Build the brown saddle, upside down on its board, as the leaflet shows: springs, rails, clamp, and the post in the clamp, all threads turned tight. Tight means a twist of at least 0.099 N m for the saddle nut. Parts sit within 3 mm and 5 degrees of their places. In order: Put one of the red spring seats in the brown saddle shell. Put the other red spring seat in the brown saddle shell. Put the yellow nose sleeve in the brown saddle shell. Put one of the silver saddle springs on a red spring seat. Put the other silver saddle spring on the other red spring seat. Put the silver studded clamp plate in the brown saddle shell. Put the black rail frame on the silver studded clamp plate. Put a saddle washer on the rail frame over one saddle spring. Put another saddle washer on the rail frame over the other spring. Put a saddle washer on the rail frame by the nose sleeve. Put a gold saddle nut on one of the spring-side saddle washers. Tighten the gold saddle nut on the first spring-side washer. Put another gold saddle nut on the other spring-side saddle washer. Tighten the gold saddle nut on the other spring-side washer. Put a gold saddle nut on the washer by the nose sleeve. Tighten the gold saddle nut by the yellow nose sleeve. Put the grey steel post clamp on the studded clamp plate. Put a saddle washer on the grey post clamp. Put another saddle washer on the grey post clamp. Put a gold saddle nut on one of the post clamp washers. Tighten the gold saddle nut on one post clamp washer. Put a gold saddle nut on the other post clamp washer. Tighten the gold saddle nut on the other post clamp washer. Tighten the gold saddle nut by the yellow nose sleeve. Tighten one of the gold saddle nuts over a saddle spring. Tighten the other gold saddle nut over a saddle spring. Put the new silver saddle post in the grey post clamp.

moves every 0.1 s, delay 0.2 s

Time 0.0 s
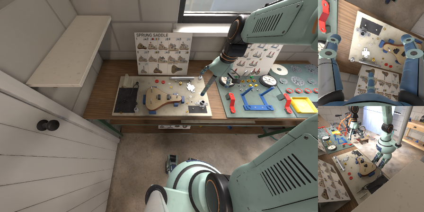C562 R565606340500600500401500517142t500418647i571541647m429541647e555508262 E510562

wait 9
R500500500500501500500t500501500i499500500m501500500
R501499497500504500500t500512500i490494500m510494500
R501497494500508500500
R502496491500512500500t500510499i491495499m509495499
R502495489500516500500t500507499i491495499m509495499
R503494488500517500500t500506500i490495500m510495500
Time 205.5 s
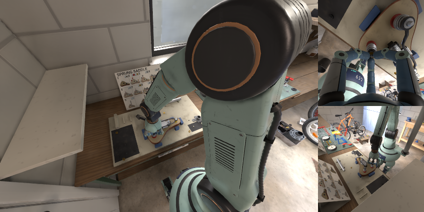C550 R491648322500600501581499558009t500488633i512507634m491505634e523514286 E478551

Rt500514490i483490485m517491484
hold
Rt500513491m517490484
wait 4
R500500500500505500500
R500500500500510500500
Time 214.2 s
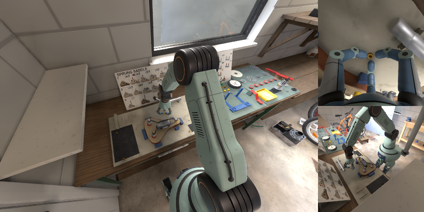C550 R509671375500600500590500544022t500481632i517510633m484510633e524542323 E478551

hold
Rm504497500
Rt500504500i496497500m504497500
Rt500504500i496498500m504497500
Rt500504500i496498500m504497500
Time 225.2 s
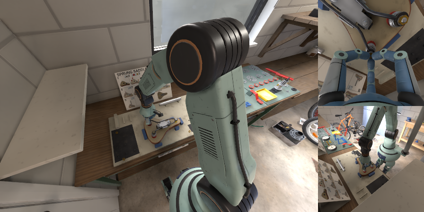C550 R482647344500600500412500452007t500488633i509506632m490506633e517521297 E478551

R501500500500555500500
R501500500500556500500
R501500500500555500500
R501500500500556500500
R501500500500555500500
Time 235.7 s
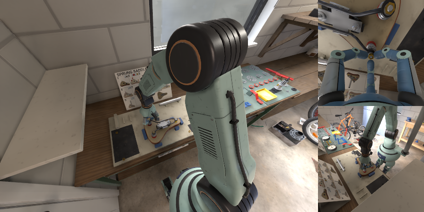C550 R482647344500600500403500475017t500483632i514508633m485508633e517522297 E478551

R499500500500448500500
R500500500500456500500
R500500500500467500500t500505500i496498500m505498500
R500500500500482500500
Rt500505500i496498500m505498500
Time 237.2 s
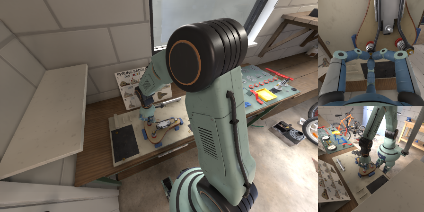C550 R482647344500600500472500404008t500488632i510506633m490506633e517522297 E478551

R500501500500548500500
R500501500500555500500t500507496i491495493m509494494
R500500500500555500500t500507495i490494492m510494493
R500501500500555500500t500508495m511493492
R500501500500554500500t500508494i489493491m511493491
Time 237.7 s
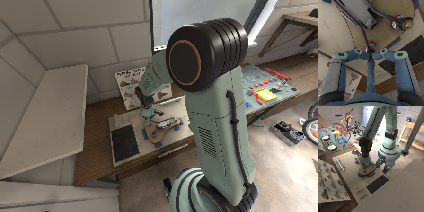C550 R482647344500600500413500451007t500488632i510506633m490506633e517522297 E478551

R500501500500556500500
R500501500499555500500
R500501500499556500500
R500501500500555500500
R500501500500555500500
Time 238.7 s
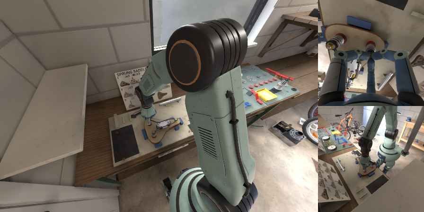C550 R482647344500600500500500600007t500488632i510506632m490506632e517522297 E478551

R500501500500555499500
R500501500500555500500
R500501500500555500500
R500501500500555500500
R500501500501555500500
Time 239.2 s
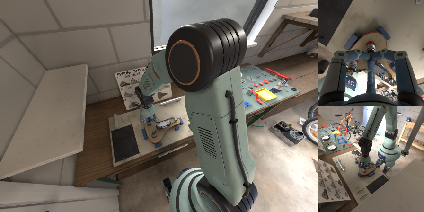C550 R482648344500600500587500550007t500488632i510506632m490506632e517522297 E478551

R500501500501556499500
R499501500500556499500
R499501500500551500500t500506496i491495493m508494494
R500501500500532500500t500502499i497498498m503498498
R499501500500509500500t500499500i501500500m499500500
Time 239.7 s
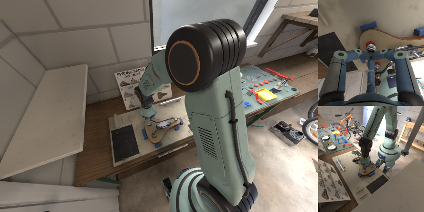C550 R482648344500600500587500451007t500488632i510506632m490506632e517522297 E478551

R499501500500478500500t500496500i503502500m497502500
R500501500500455500500t500495500i504502500m496502500
R500500500500447500500t500497500
R500500500500445501500t500499500
R500500500500444501500
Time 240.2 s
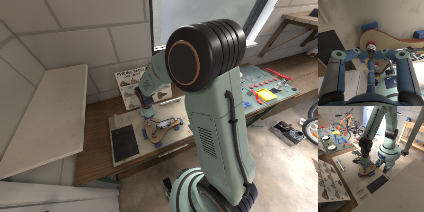C550 R482648344501600500597500474014t500484632i513507632m487508632e517522297 E478551

R500500500500444500500
R500500500500444500500
R500500500500444500500
R500500500500445500500
R500500500500445500500
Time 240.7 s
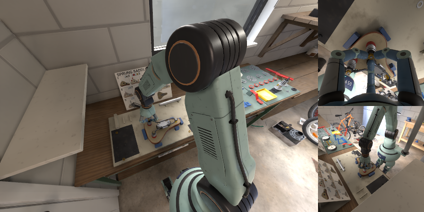C550 R482648344500600500570500571016t500484632i514508633m486508633e517522297 E478551

R500500500499444500500
R500500500499445500500
R500500500500445500500
R500500500500445500500
R500500500500445500500
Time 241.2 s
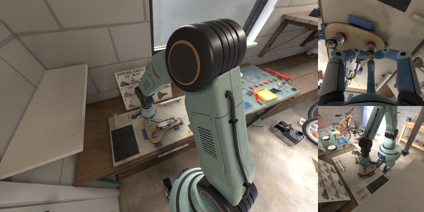C550 R482648344500600500474500597016t500484632i514508633m486508633e517522297 E478551

R500500500500444500500
R500500500500445500500
R500500500500444500500
R500500500500445500500
R500500500499446500500
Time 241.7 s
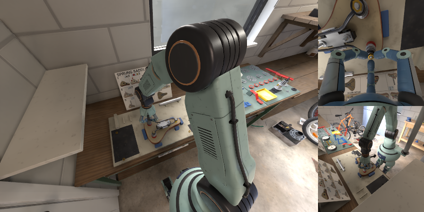C550 R482648344500600500403500526016t500484632i514508633m486508633e517522297 E478551

R500500500499445500500
R500500501500444500500
R500500500500444500500
R500500500500446500500
R500500500500456501500
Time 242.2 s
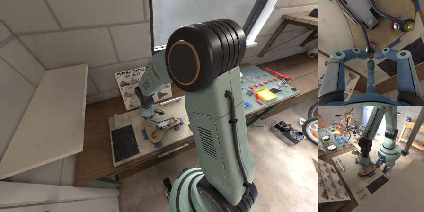C550 R482648344500600500422500438016t500484632i514508633m486508633e517522298 E478551

R500500500500468501500t500505500i496498500m504498500
R500500500500483500500
Rt500505500i496498500m504497500
R500500500500499500500t500504500i496497500m504497500
Rt500499500i499500500m504497500
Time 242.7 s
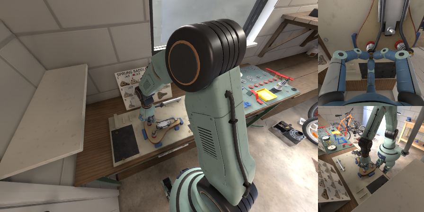C550 R482648344500600500482500402009t500488632i511506633m489507633e517522298 E478551

Rt500502498i496497497m504498497
Rt500503497i495497495m505498495
R500501500500501500500i495497496m504498496
R500501500500506500500m505498496
R501501500500511500500t500504498i494496496m505497496
R501501500500514500500t500504497m506497495
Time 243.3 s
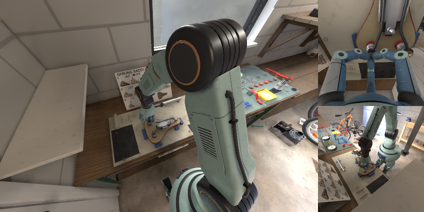C550 R482648344500600500482500402008t500488632i510506633m490506632e517522297 E478551

R500501500500519500500t500505497i493495495m507496495
R500501500500533500500i492495494m508496494
R500501500500548499500t500506496
R500501500500554499500t500507496i491494493m509495493
R500501500500556500500i490494493m510495493
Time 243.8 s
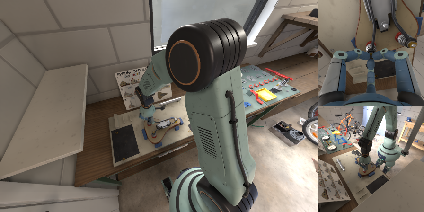C550 R482648344500600500448500415008t500488632i510506632m490506632e517522297 E478551

R500501500500556500500t500508495i490493492m510494492
R500501500500557500500
R500501500500556500500i489493491m511494491
R500501500500556500500
R500501500500555500500
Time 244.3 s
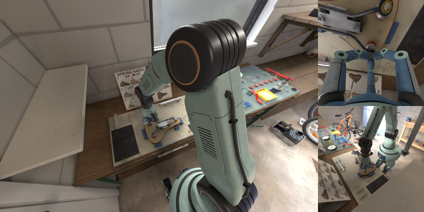C550 R482648344500600500400500490007t500488632i510506632m490506632e517522297 E478551

R500501500500556500500
R500501500500556500500
R500501500500556500500
R500501500500555500500
R500501500500555500500
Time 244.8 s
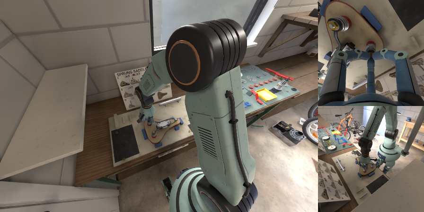C550 R482648344500600500442500582007t500489632i510506632m490506632e517522297 E478551

R500501500500555500500
R500501500500556500500
R500501500500556499500
R500501501500555499500
R500501501500555500500
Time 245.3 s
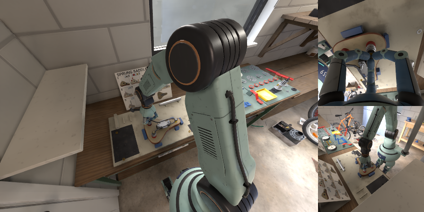C550 R482648344500600500551500586007t500489632i510506632m490506632e517522297 E478551

R500501500501555500500
R500501500501555500500
R500501501500556500500
R500501501500555500500
R500501501500552499500t500506496i492494494m509495494
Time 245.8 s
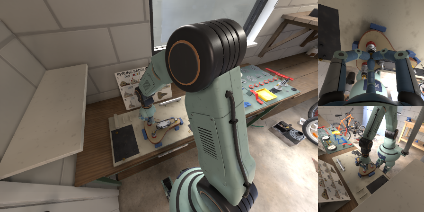C550 R482648344500600500599500510007t500489632i510506632m490506632e517522297 E478551

R500501500500532500500t500502499i497498498m503498498
R500501500500508500500t500499500i501501500m499501500
R500501501500479500500t500496500i503502500m497502500
R500501501500456500500t500496500i504502500m496502500
R500500500500446500500
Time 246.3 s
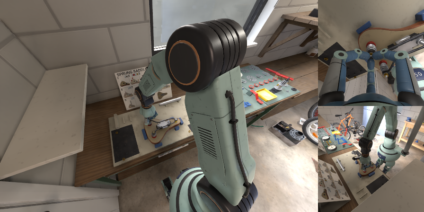C550 R482648344500600500577500436008t500488632i510506632m490506632e517522297 E478551

R500500500500443500500
R500500500500444500500t500499500m499501500
R500500500500446500500
R500500500499445500500
R500500500499444500500
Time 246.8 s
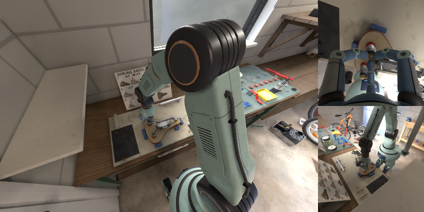C550 R482648345500600501597500525016t500484632i514508632m486508632e517522298 E478551

R500500500500445500500
R500500500500445501500
R500500500500445501500
R501500500500444500500
R500500500500444500500
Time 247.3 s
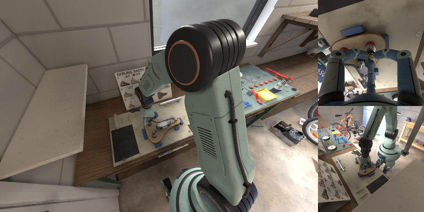C550 R482648344500600500527500596017t500484632i514508632m486508632e517522298 E478551

R500500500500445500500
R500500500500445500500
R500500500500446500500
R500500500500445500500
R500500500500444500500
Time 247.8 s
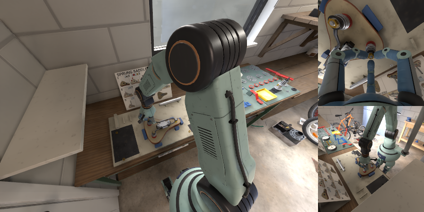C550 R482648344499600500438499578017t500484632i514508632m486508632e517522297 E478551

R500500500500445500500
R500500500500444500500
R500500500500445500500
R500500500500444500500
R500500500500445500500
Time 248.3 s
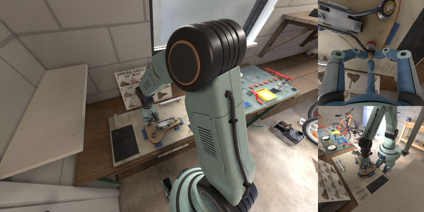C550 R482648344499600500403499476017t500484632i514508632m486508632e517522298 E478551

R500500500500446500500
R500500500500455500500
R500500500500467500500t500505500i496498500m504498500
R500500500500483500500
Ri496497500m504498500
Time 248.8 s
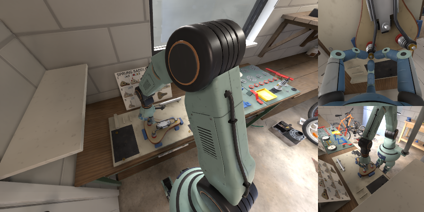C550 R482648344500600500466500406017t500484632i514508632m486508632e517522298 E478551

R500500500500499500500t500504500i496497500m504497500
Rt500499500i496497500m500499500
Rt500502498i496498497m504498497
Ri496497496m505497496
R500501501500501500500t500503498i496498496m505498497
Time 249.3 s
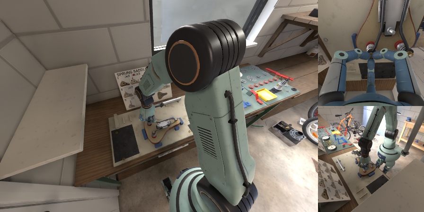C550 R482648344500600500482500402008t500489633i510506634m489506633e517522298 E478551

R500501501500506500500
R500501501500511500500t500504498i495497496m506497496
R500501501500514500500i494497495
R500501500500518500500t500504497i493496495m507496495
R500501500500533500500t500505497i492495494m507495494
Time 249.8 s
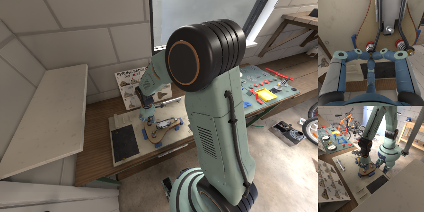C550 R482648345500600500473500404008t500489632i510506633m490506632e517522298 E478551

R500501500500548500500m508495494
R500501501500554499500t500506496i491495493m509494493
R500501501500556499500
R500501501500555500500t500507495i490494492m510494492
R500501501500556500500i489493491m511493492
